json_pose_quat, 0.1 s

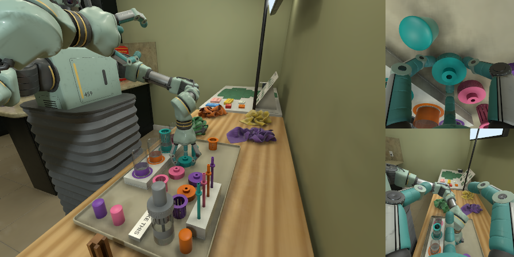R 399 -104 474, 0 100 0, 92 0 -39, 72, tips 0 -44 146, 38 22 147, -38 22 146. L 472 37 21, 0 0 -100, 99 -14 0, 53, tips 0 33 145, 30 -17 146, -30 -17 146. Base. Camera 739 -537 431, -35 85 -39, 93 37 -2
{"right": {"position": [0.399, -0.104, 0.474], "rotation": [0.588, -0.590, -0.391, -0.391], "gripper": 0.072, "thumb": [0.000, -0.044, 0.146], "index": [0.038, 0.022, 0.147], "middle": [-0.038, 0.022, 0.146]}, "left": {"position": [0.472, 0.037, 0.021], "rotation": [0.002, -0.754, -0.657, 0.001], "gripper": 0.053, "thumb": [0.000, 0.033, 0.145], "index": [0.030, -0.017, 0.146], "middle": [-0.030, -0.017, 0.146]}, "base": [0.000, 0.000, 0.000]}

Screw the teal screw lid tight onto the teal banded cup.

{"right": {"index": [0.039, 0.022, 0.147]}, "left": {"position": [0.471, 0.036, 0.037], "rotation": [-0.001, -0.748, -0.664, -0.001], "gripper": 0.038, "thumb": [0.000, 0.012, 0.137], "index": [0.002, -0.001, 0.132], "middle": [-0.002, -0.002, 0.132]}}
